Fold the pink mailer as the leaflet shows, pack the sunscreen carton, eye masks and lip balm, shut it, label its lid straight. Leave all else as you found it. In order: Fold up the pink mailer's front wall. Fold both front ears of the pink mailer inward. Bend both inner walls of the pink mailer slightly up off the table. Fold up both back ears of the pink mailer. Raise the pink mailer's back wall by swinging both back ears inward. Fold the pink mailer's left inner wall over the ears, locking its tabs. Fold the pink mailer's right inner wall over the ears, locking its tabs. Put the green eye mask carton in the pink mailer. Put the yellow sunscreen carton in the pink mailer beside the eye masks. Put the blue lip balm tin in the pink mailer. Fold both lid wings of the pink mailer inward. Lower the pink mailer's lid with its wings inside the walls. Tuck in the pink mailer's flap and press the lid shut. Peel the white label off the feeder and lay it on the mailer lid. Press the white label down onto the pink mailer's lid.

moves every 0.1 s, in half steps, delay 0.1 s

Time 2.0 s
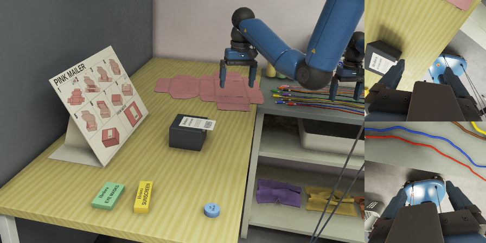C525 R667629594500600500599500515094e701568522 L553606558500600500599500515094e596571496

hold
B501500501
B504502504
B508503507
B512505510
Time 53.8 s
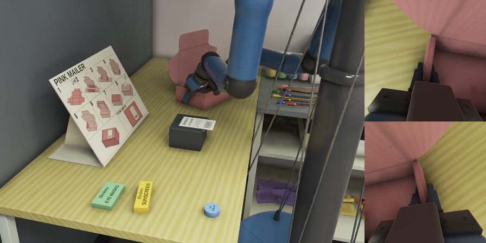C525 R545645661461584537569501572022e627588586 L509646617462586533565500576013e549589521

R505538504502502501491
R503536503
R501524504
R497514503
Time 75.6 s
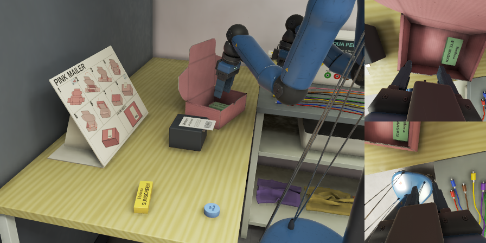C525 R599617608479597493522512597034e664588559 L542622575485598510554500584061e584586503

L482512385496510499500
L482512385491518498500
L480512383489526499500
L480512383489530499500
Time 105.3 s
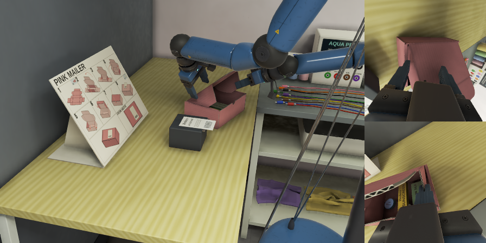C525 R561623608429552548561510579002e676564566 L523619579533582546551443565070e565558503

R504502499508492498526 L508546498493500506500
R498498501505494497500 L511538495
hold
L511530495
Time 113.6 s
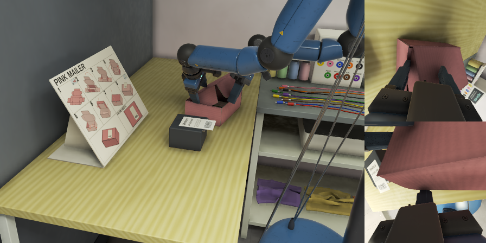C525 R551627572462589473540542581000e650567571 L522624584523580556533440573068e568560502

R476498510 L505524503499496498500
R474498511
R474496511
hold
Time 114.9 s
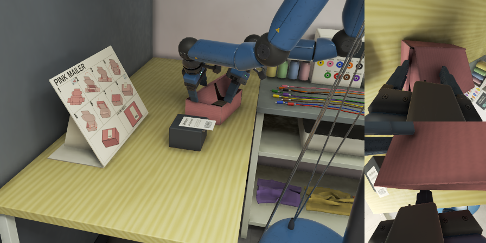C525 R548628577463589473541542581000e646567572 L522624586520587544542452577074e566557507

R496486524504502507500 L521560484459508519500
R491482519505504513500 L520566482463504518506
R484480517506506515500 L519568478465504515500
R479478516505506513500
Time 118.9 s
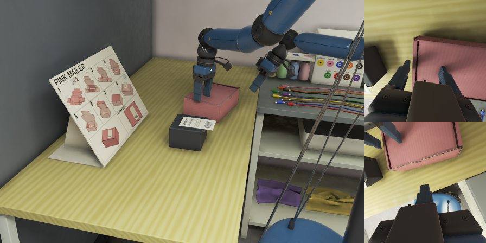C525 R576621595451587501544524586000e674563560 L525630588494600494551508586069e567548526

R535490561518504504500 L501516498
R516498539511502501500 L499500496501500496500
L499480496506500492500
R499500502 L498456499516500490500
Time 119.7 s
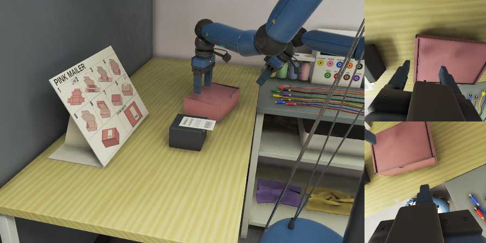C525 R582619605450586511546516588000e677562553 L525620587502600507551493586070e569554518

hold
hold
hold
R501498498
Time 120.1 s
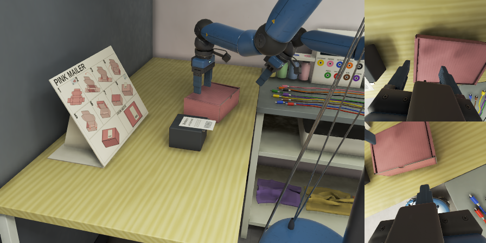C525 R582619605450586511546516587000e677562553 L525621587502600507551493586070e569554518

R503498497 L498500501
R504498499 L498500501
hold
R500500500
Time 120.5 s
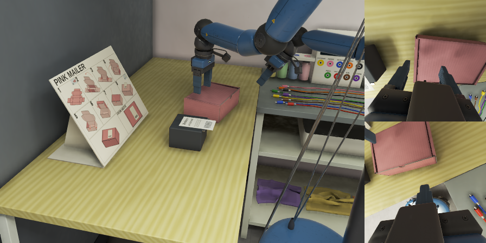C525 R583619605450586511546516588000e677562553 L524621587502600507551493586070e568553518

hold
R492498494507492504522 L496498509507498504460
R469490483526470512500 L486492533522492515460
R451486471541454516500 L479488547530486521460
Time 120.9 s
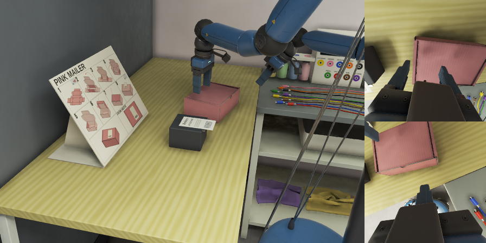C525 R581618604447584512540512591000e678561553 L523620589499599511550491586070e569554518

R449484464546452519500 L480490542525488516500
R452484459544452519500 L484494533518494512460
R451484457542454520500 L485494531513494511460
R445486448547450523500 L488494524510494508467
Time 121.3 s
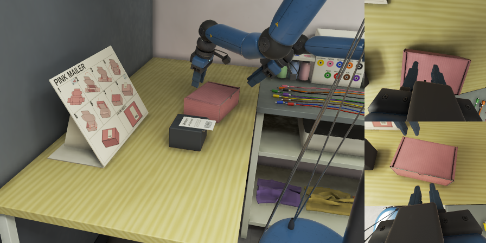C525 R570615596431570516505482598022e684560558 L519618598486595527545481588030e571556515

R435490424561438527500 L495496514
R427494401568432532500 L499500502502500501500
R432504390564434533500
R441512385560440532500 L499500498
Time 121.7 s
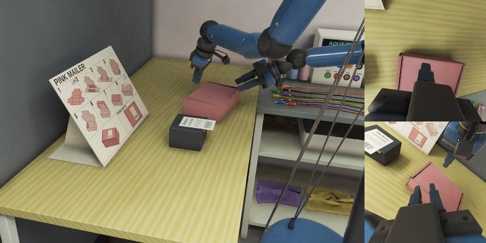C525 R555613578412547506472438573022e684561567 L518618601483594531544479588000e572555516

R450518381554446531500
R461522376550450532500
R472524371546454533500
R481520379539460531500
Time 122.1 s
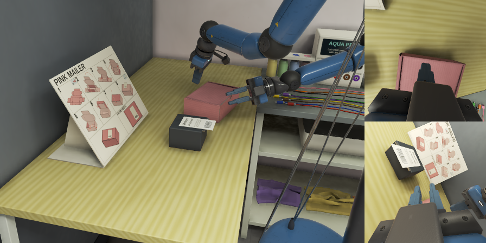C525 R545617552405525483471408528022e672565573 L518618601483594531544479588000e572556516

R492514405529468523500
R499508434519478516500
R500504467508490506500
R500502492
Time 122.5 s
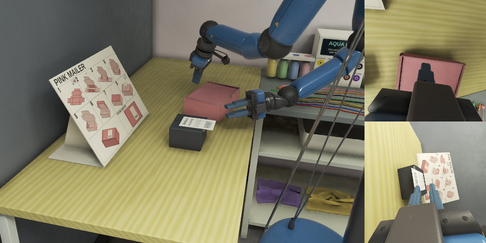C525 R543620534406515468483401504022e661566573 L518618600483594531544479588000e572556516

hold
hold
R496508499501500504500
R491518496503500510500
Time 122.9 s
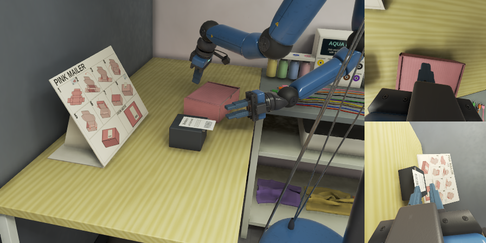C525 R543620534406514468483401504022e661566573 L518618601483594531544479588000e572556516

R486530495503500512500
R484536494503500510500
R480534493502500506500
R475528492
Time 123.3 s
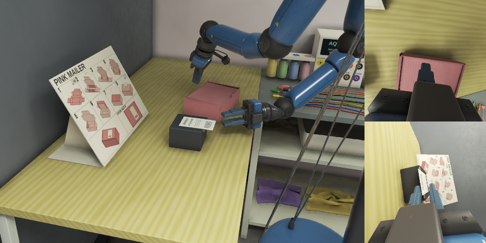C525 R540627532406508468491400502022e651567570 L518618600483594531544479588000e572556516

R468516490
R464506489
R468500490
R477500492
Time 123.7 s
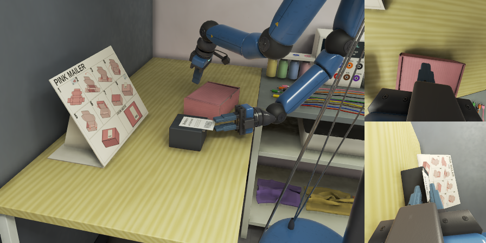C525 R532630530406507468492400502022e639566566 L518618600483594531544479588000e572556516

R488500495
R496500499500500500478
hold
hold
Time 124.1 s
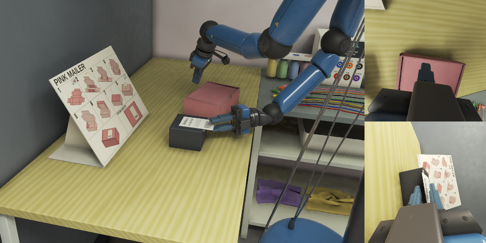C525 R530630529406507468492400502022e635565564 L518618600483594531544479588000e572556516

hold
hold
hold
R502500499
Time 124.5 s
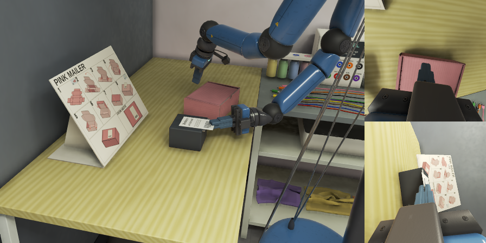C525 R530630529405506468493400502000e635565565 L518618601483594531544479588000e572556516

R504492501
R507478502
R511464503500500500500
R513452503501500504500
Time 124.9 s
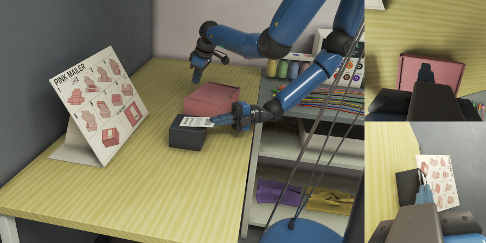C525 R531626530406507468492400502000e639566566 L518618600483594531544479588000e572556516

R513448503502500506500
R508452506500500508500
R499466527501504510500
R491478552500508508500
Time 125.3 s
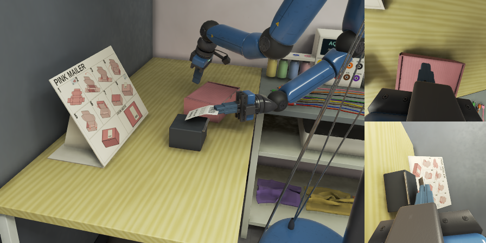C525 R533616531405503468497400501000e649567569 L518618601483594531544479588000e572556516

R487480584499512511500
R489474608500514515500
R500476618501514512500
R507480620501514510500
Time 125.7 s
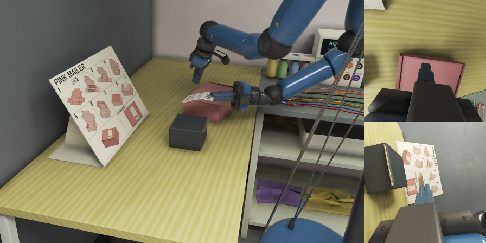C525 R530611551403495477505400501000e652567570 L518618600483594531544479588000e572556516

R517484620502512508500
R525488618502510506500
R536498613501510502500
R545506610501510498500
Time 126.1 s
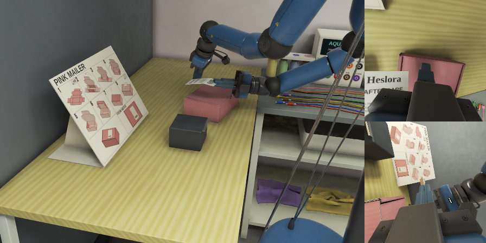C525 R535608578402490485510401499000e655567570 L518618601483594531544479588000e572556516

R555514608500510494500
R561522598497510490500
R555524577497510488500
R539518554497508488500
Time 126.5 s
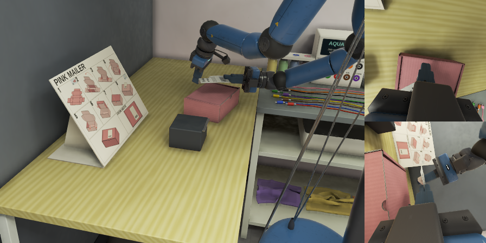C525 R547612599401496489504400499000e657567567 L518618601483594531543479588000e572555516

R503512534
R473506524
R474502513
hold
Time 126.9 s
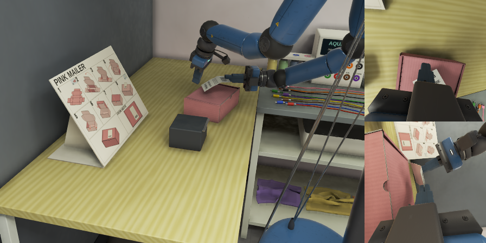C525 R547614606400500492500400500000e654567569 L518618600483594531544479588000e572556516

hold
hold
hold
hold
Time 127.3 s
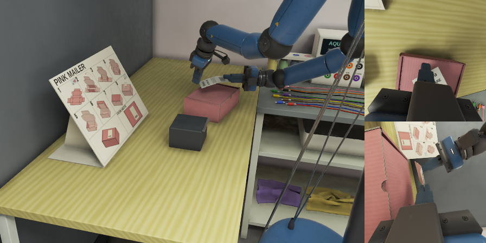C525 R546614606400500492500400500000e654567569 L518618600483594531544479588000e572556516

R504508509500510500500
R508514516500520500500
R507510511500530500500
R505506503500538500500
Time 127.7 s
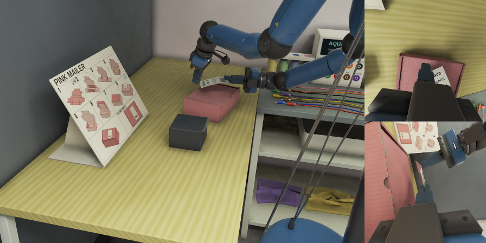C525 R547616609400500502500400500000e655567569 L518618601483594531544479588000e572556516

R504504499500536500500
R502506499499532498500
R500506500497528497500
R501506502497526497500
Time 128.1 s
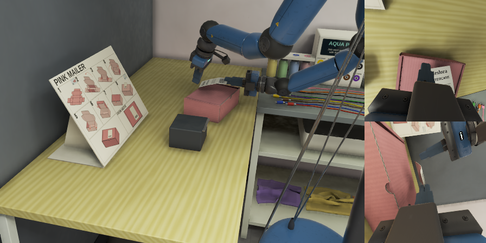C525 R548617608404501528499400500000e660566567 L518618600483594531544479588000e572556516

R501508502499526496500
R502510501498524492500 L502500501
R504514501497520488500 L509502512
R506518498495514489500 L518506530
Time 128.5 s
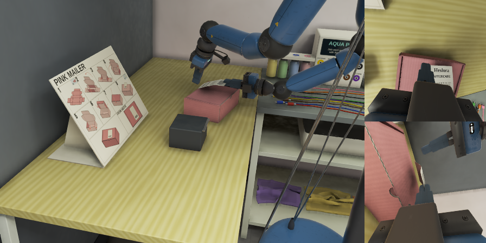C525 R548620608411506545494400503000e662566568 L518618601483594531543479588000e572556516

R506522498495506489500 L532512550
R506524498495502489500 L542518567
R508522498496502491500 L540516564
R506518498497500495500 L529510546
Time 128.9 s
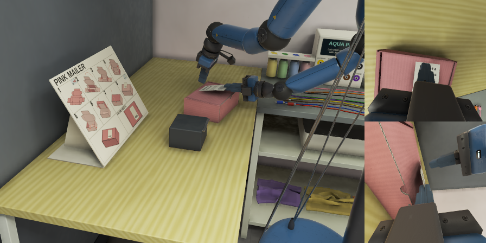C525 R549625608414515549486401507000e662566569 L526621613483594531544479588000e572551524

R504512499 L517506525
hold
hold
hold
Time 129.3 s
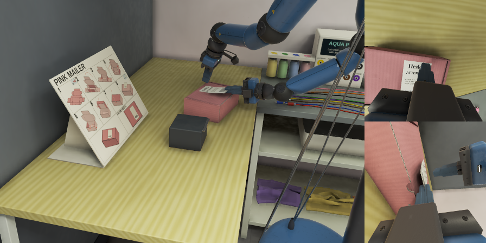C525 R550627608414517548485401508000e662566569 L529622618482594531544479588000e572548530

L500516500
L500530500
L500528500
L500520500
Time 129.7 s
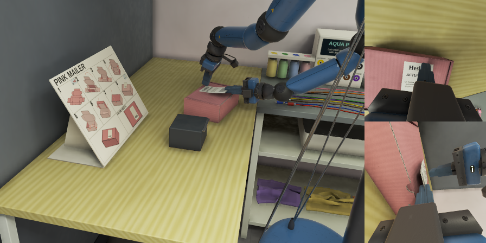C525 R550627608414517548485401508000e662566569 L529627618483594531544479588000e571547531

L500514500
R500498500 L500512500
R500494500
R500492500500500500513
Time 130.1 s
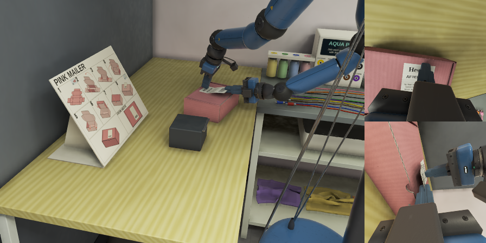C525 R550626608414517548485401508000e661566569 L529629618483593531544479588000e570545532

hold
hold
hold
hold
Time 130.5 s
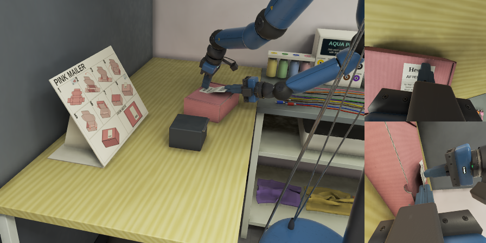C525 R550626608414517549485401508008e662566569 L529629618483594531544479588000e570545533

hold
R502500499
R511498493
R525494485 L501504498
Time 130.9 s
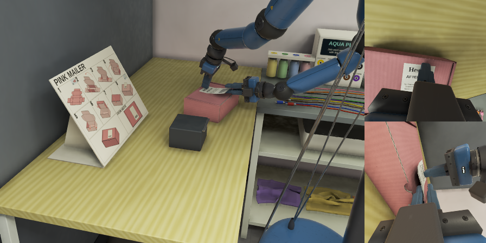C525 R550625607414517549485401508013e663566569 L529629618483593531544479588000e570545533

R542492479 L501492498
R553490472 L505478497499500498500
R558490468 L520470491496502493500
R558490470 L537474482492504486500
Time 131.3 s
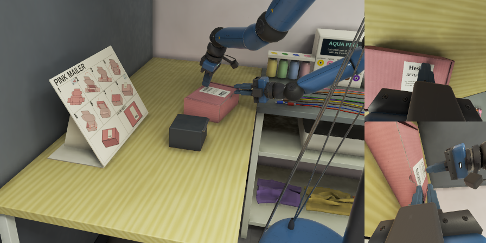C525 R560624602414517549484402508013e672565569 L530626617484594530543479588000e571547531

R547494475 L538498480492504486500
R531496484500500500537 L528522487495502489500
R515498494 L515534494
L502530499499500498500
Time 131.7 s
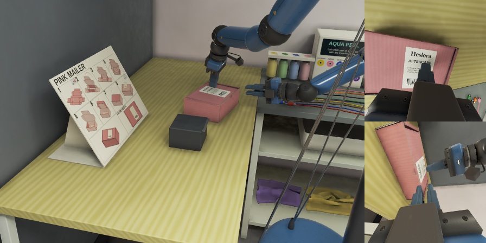C525 R570622597414517549484402508013e682562572 L537627614493596526543479588000e573549529

L498518501
R499500498 L499504498
L501490498
L505476497499500498500
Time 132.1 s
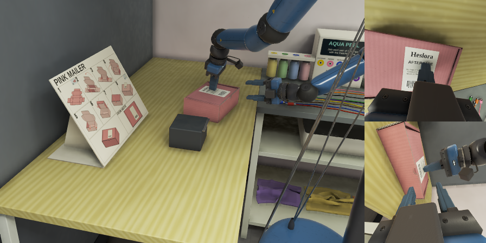C525 R570623597414517548484402508050e682562572 L537629614494596526543479588000e572547530

L522470490496502491500
L542476479492504484500
L540498479492504486500
L528522487495504489500
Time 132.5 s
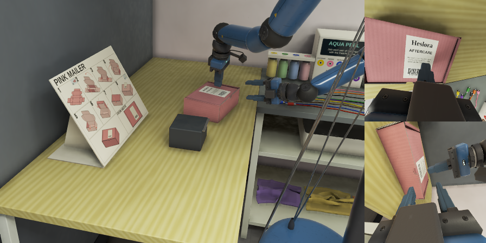C525 R570623597414517548484402508050e682562572 L543624611502597522543479588000e574550527

L515534494496502493500
L504530499
L500516500
hold
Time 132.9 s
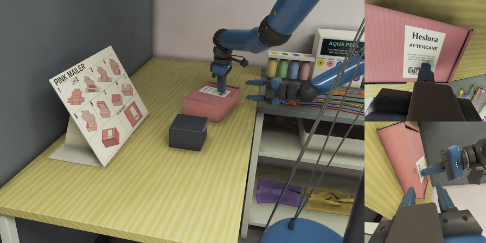C525 R570623597414517548484402508050e682562572 L545630610506598520543479588000e573549528

L499490498
L499474498
L500460500
L498452494500500500540
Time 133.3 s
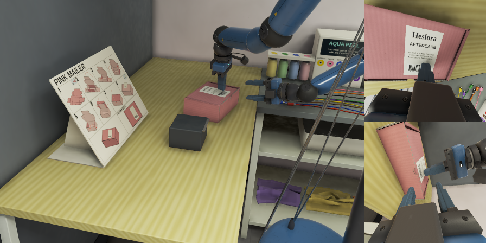C525 R570623597414517548484402508050e682562572 L545625610506598520543479588000e574550527

L492448469500500500540
L484450440500500500540
L477462419500500500540
L474478410500500500540
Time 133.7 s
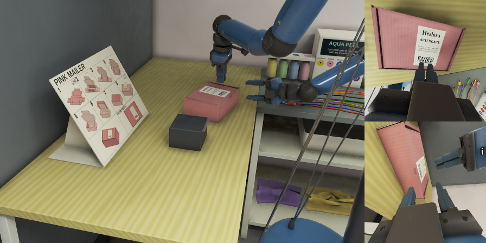C525 R570623597414517548485402508050e682562572 L542615598506598520543479588023e576557516

L474484408500500500527
L474484408
L476484407
L476486409
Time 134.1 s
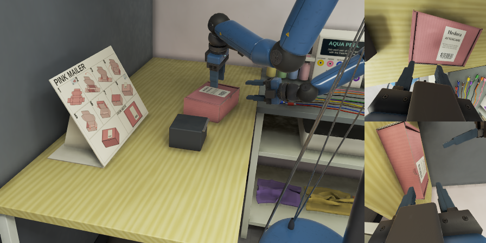C525 R570623597414517548484402508050e682562572 L537611580506598521543479588050e579562504

L481488426
L486492448
L491496473
hold
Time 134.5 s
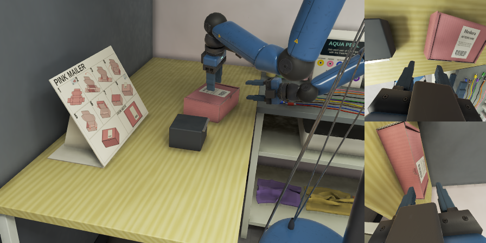C525 R570623597414517548484402508050e682562572 L534609566506598521543479588050e582564495

hold
hold
hold
hold
hold
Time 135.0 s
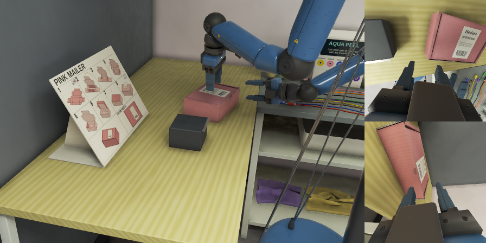C525 R570623597414517548484402508050e682562572 L533609566506598520543479588050e582564494

hold
hold
hold
hold
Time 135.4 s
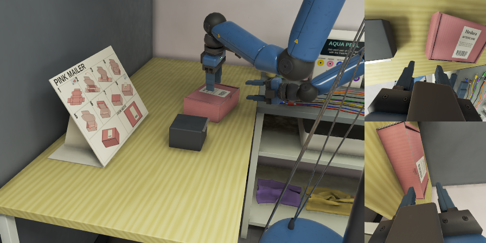C525 R570623597414517548484402508050e682562572 L533609566506598520543479588050e582564494

hold
hold
hold
hold
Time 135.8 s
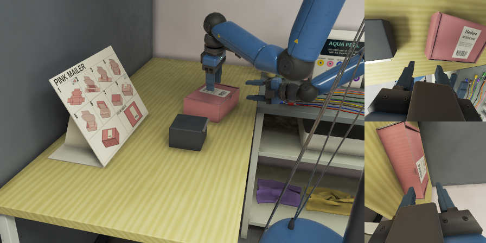C525 R570623597414517548484402508050e682562572 L533609566506598520543479588050e582564494

done
